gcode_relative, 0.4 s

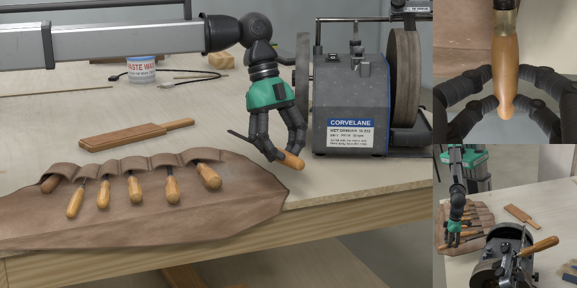R 896 612 83, 31 -16 -94, 58 81 6, 20, tips 19 -17 146, 18 19 146, -18 16 146, -18 -14 145. Camera 1333 -482 506, -45 83 -32, 89 46 -3

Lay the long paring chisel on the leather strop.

G91 G1 X-69.2 Y43.2 Z-0.1 A-0.2 B-0.1 C16.5 S5.2
